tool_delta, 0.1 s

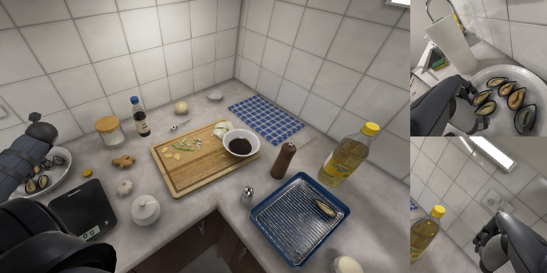R 524 332 266, 24 91 32, 56 -40 73, 0, tips 21 44 80, 17 48 125, 6 44 74, -10 40 66, -22 39 60. L -594 576 385, -15 97 19, 86 3 52, 28, tips 15 -17 124, 15 -77 126, 7 -43 74, -10 -40 66, -22 -39 60. Base. Head 25 46. Camera 650, 0 72 70, 100 0 0

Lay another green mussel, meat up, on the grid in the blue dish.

R500500501t500500500i500499500m500500501r500500500l500500500 L494502523499492504501t500501500i500500500m500500500r500500500l500500500 B500500500 E500500
